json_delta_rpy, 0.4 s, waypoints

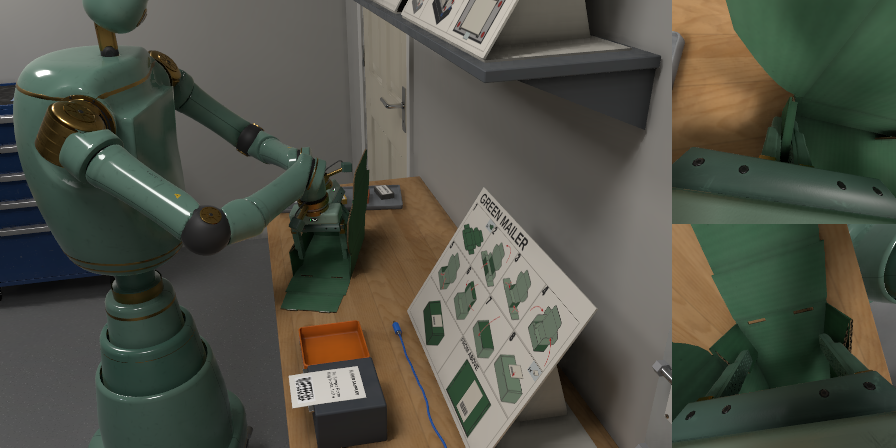R 491 -63 47, 9 12 -99, -99 14 -7, 94. L 550 105 30, 58 -8 -81, -12 -99 1, 9. Base. Camera 641 -1318 735, -8 89 -44, 100 7 -5

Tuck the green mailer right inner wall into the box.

{"right": {"position": {"x": -2.4, "y": -18.3, "z": 26.3}, "rotation": {"roll": -0.5, "pitch": -0.3, "yaw": 2.0}, "grip": 0.70}, "left": {"position": {"x": 0.3, "y": 0.2, "z": -0.9}, "rotation": {"roll": 0.0, "pitch": 0.0, "yaw": 0.1}, "grip": 0.00}, "base": {"forward": 0.0, "left": 0.1, "turn_left": 0.0}}
